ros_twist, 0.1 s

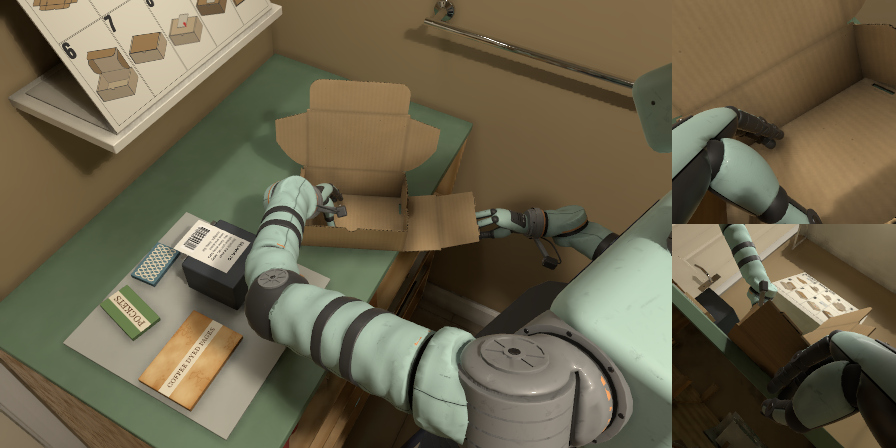R 364 -198 807, 55 57 -61, 42 43 80, 5, tips 13 31 104, 18 48 105, 3 48 105. L 556 7 836, -23 -29 -93, -72 70 -4, 81, tips 13 11 103, 18 -89 104, 3 -90 105. Base. Camera 23 495 1695, 47 -43 -77, -65 -76 3

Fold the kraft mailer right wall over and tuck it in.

right_twist: {linear: {x: 0.047, y: 0.042, z: 0.132}, angular: {x: -0.12, y: 0.10, z: -0.01}}
right_gripper: {position: 0.005}
right_thumb: {thumb_x: 0.000, thumb_y: 0.000, thumb_z: 0.000}
right_index: {index_x: 0.000, index_y: 0.000, index_z: 0.000}
right_middle: {middle_x: 0.000, middle_y: 0.000, middle_z: 0.000}
left_twist: {linear: {x: 0.000, y: 0.000, z: 0.000}, angular: {x: 0.00, y: 0.00, z: 0.00}}
left_gripper: {position: 0.081}
left_thumb: {thumb_x: 0.000, thumb_y: 0.000, thumb_z: 0.000}
left_index: {index_x: 0.000, index_y: 0.000, index_z: 0.000}
left_middle: {middle_x: 0.001, middle_y: 0.001, middle_z: 0.010}
cmd_vel: {linear: {x: 0.000, y: 0.000}, angular: {z: 0.00}}
